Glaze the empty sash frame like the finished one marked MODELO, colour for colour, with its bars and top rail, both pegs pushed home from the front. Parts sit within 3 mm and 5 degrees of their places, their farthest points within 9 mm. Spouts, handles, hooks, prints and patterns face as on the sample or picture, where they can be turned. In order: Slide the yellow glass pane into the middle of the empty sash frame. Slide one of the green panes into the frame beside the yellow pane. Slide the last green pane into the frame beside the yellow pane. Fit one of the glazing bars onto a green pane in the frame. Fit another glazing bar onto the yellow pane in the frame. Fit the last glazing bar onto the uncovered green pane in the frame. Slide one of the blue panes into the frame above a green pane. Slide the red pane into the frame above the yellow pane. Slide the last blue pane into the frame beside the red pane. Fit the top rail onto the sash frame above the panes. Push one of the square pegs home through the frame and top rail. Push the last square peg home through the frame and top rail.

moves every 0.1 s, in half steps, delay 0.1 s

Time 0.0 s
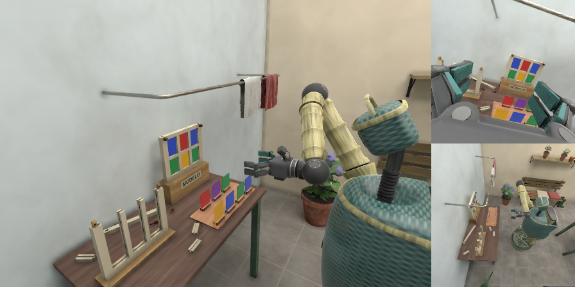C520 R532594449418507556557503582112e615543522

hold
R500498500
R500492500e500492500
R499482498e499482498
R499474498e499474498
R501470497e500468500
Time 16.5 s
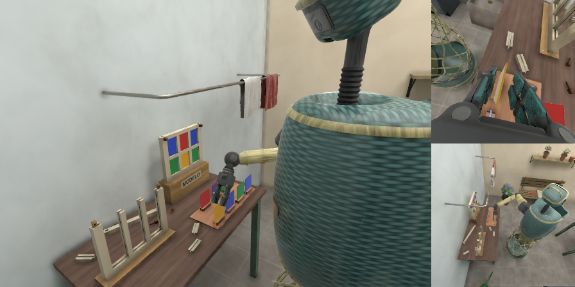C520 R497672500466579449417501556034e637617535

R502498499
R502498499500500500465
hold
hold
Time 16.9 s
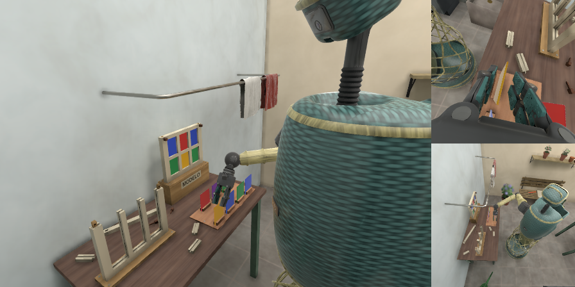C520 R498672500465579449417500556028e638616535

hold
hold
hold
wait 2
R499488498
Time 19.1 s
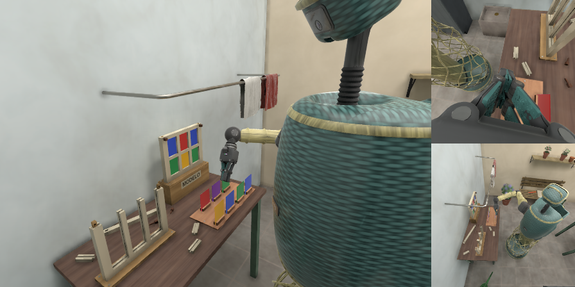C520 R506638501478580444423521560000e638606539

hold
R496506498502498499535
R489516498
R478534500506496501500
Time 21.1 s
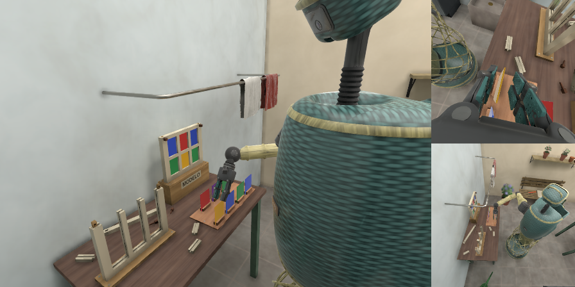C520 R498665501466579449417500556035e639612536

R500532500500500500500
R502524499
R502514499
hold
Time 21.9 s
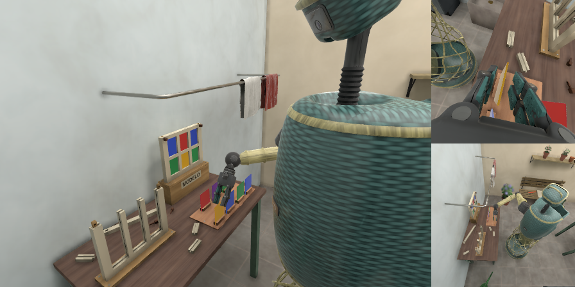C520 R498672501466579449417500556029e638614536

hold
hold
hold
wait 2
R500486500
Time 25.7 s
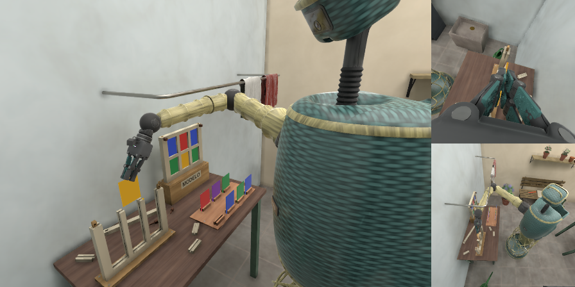C520 R409605449466579450418500557003e521551556

hold
R500500500
hold
hold
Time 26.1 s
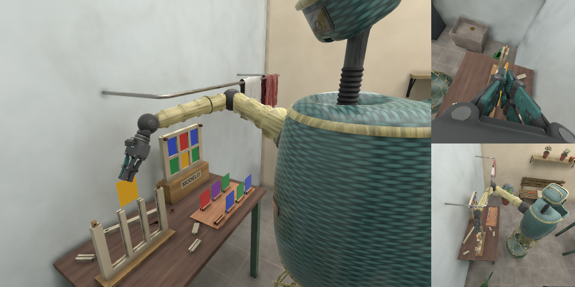C520 R407605449466579449417500556003e519551555

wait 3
R502500499
hold
R502498499
hold
R502500496498500501500
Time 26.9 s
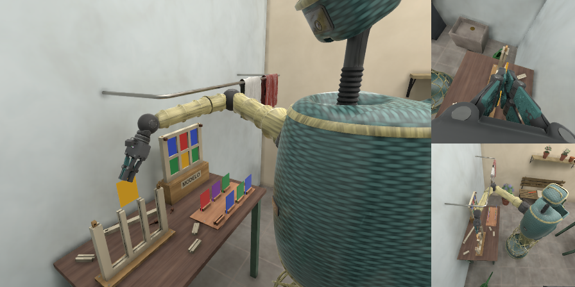C520 R407605450466579449417500556003e520551555

R504504492
R505510494
R504514495
R502516496
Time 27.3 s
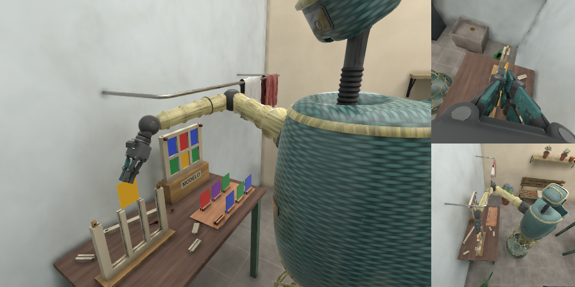C520 R408607449465578449417500556003e520551556

R501516497
R502514499
hold
hold
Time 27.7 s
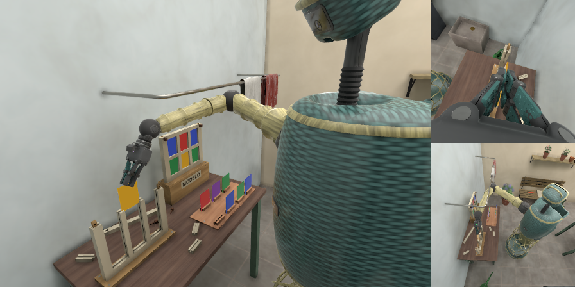C520 R408610448465578449417500556003e519552556

hold
hold
R499512498
R499528498
R502552499
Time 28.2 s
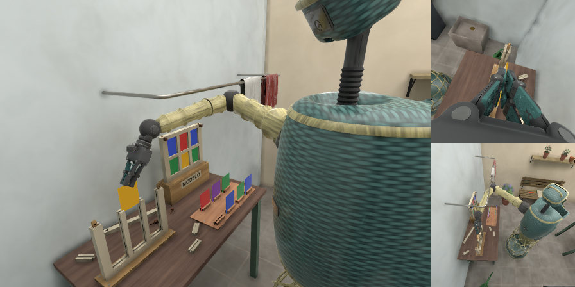C520 R408611448465578449417500556003e519552555

R502568499502500499500
R499570496512500492500
R495560493523500484500
R497554492531500478500e427482461
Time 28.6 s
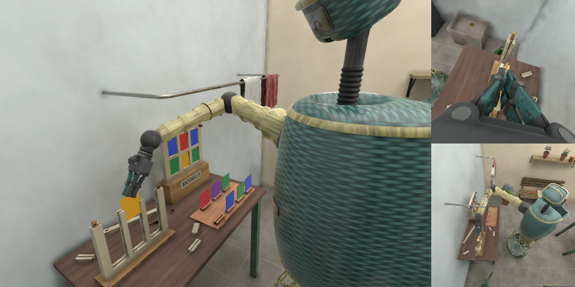C520 R408626448468582452417500556003e513553553

R496550491535500476500
R496552491536500478500
R496554491535502481500
R500494500500500500500
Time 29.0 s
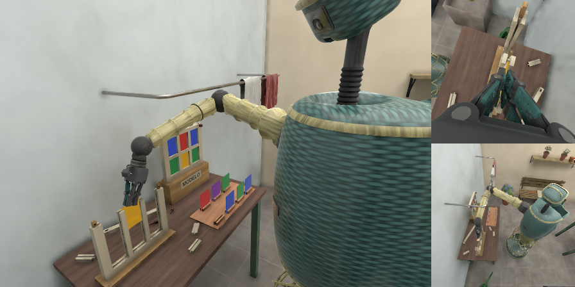C520 R407633448477591465417500556003e505551548

hold
hold
hold
hold
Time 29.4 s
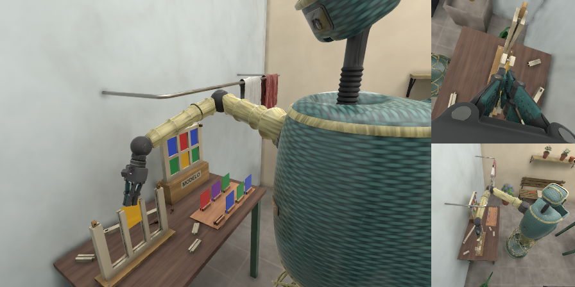C520 R407633448477591465417501556003e505551548

R502496499
hold
Re504508502
Re503516501
Re506520501
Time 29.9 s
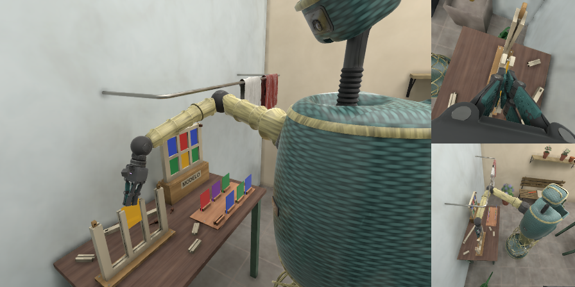C520 R407633448477591465417500556003e505551548

R498496497e506520501
Re506524501
Re506526501
Re507528503
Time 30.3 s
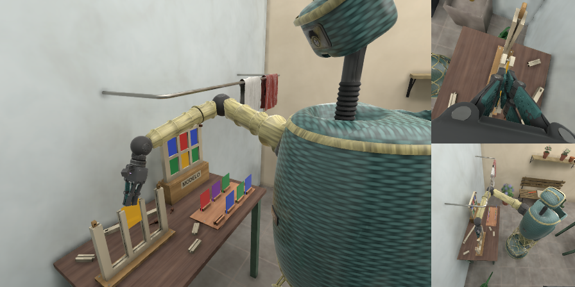C520 R407633448477591465417501556003e506556549

Re506528501
Re506530501
Re506532501
R499498498e504528499
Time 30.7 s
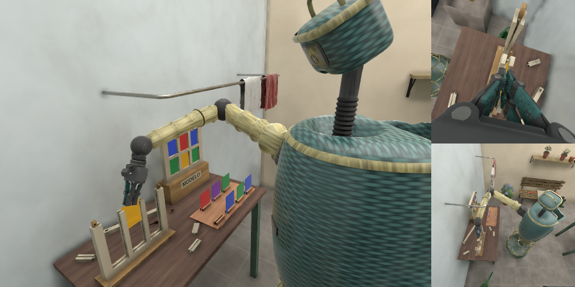C520 R407632448477591465417500556003e507562549

Re504526499
Re503526501
R499500498e503522501
Re502518499
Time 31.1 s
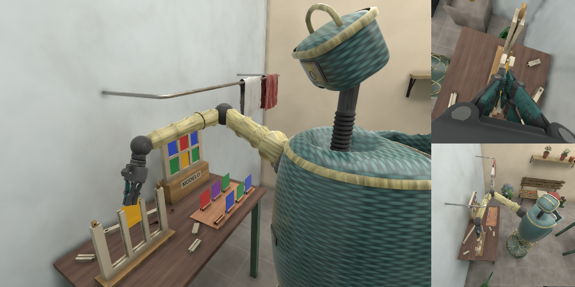C520 R407632448477591465417501556003e508569549

Re502516499
hold
Re500506500
hold
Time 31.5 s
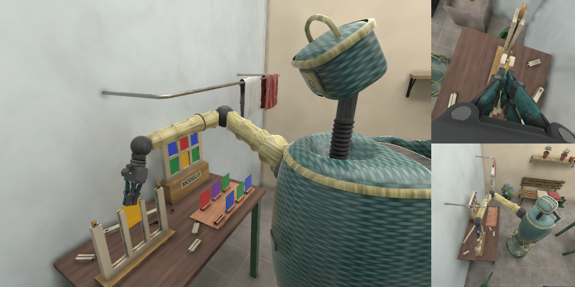C520 R407632448477591465417501556003e509572549

hold
hold
R498506497504500499500
R497514495509500496500
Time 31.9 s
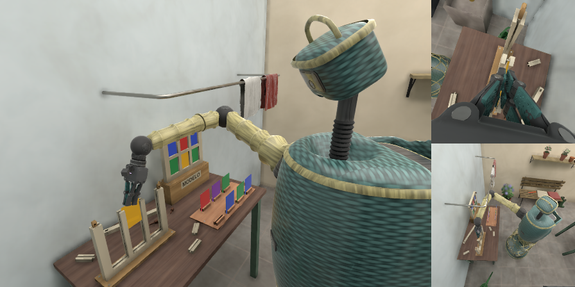C520 R407633448477591465417501556003e509572549

R494528492518500490500
R495548489527500486500
R494560487535502488500
R494568487538502496500
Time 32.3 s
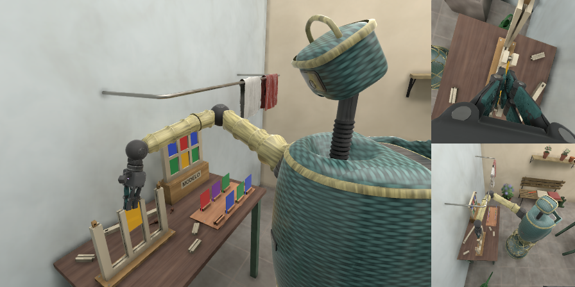C520 R407640447484597482418497557003e500567542

R494566487536500509500
R496560488530500523500
R496558491525500526500
R496560491518498522500e477512484
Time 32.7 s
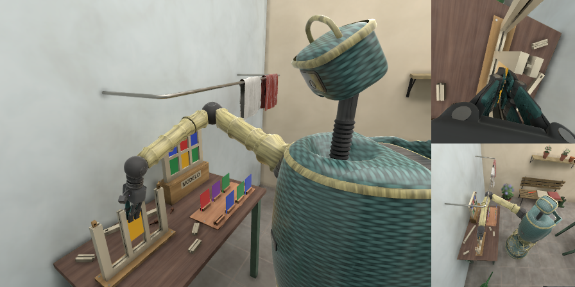C520 R407651446476597503420478556005e493564537

R496560491509498513500e482520491
R495554493503496508500e485526496
R495544493e489520498
R495530493
